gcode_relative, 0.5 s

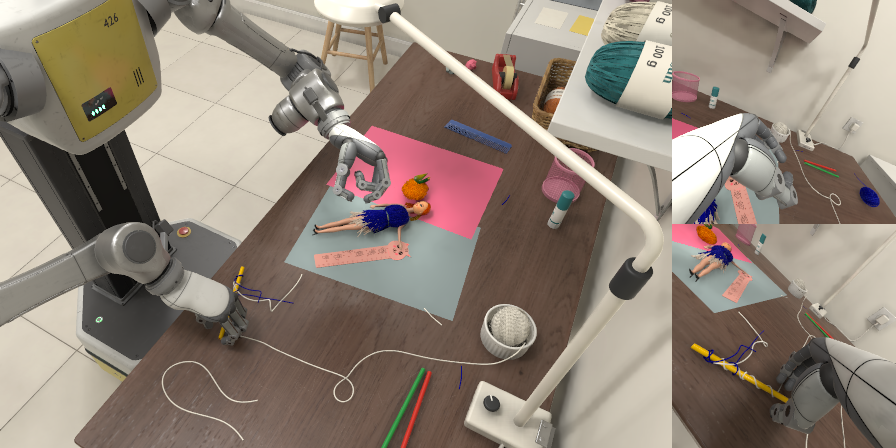R 503 -227 23, 0 -3 -100, 96 27 -1, 29, tips 15 28 134, 25 74 135, 6 72 135, -11 70 131. L 641 42 172, 30 -81 -50, -94 -34 0, 6, tips 17 -35 122, 18 -67 124, 7 -47 80, -11 -44 72. Camera 904 -530 833, -31 58 -76, 88 48 0

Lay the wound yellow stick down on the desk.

T1 G91 G1 X16.3 Y-14.3 Z51.1 A0.0 B0.0 C0.0 S25.9
T1 M100 (thumb) 0.4 4.4 0.0
T1 M100 (index) 0.9 -5.2 1.1
T1 M100 (middle) 0.2 -1.3 -0.2
T1 M100 (ring) 0.0 1.1 -0.3
T2 G91 G1 X0.0 Y0.2 Z0.0 A0.0 B0.0 C0.0 S6.4
